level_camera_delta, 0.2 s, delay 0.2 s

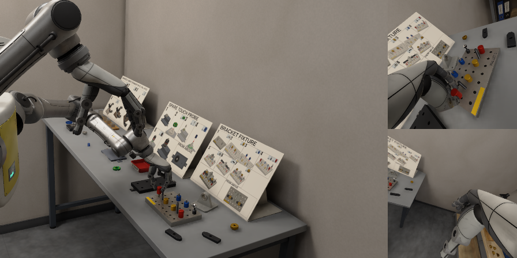R -163 274 816, 0 100 0, 98 0 22, 104, tips 9 -10 133, 25 112 135, 7 113 135, -11 113 131. L -87 751 1518, 0 100 0, -100 0 5, 11, tips 16 -35 134, 26 -65 135, 6 -59 134, -11 -46 60. Base. Camera 815, 2 31 95, 100 -7 0

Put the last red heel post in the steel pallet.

R500500500 L500500501500500500489t499491497i499506498m500502499r500500500 B500500500
